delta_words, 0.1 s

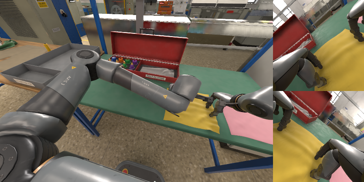R 381 398 265, 0 100 3, 27 -3 96, 42, tips 17 8 124, 24 56 125, 6 79 129, -13 40 67. L 209 398 320, 1 100 2, -26 3 -97, 38, tips 17 -12 124, 24 -55 125, 6 -77 129, -13 -41 62. Base. Head 14 46. Camera 418, 0 72 70, 100 0 0

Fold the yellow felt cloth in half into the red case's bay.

R left 2 down 8 near 4 tipleft 1 close 16t500500500i500500500m500486498r500500500 L left 1 down 9 near 4 close 15t500500500i500500500m500513498r500500499 B500500500
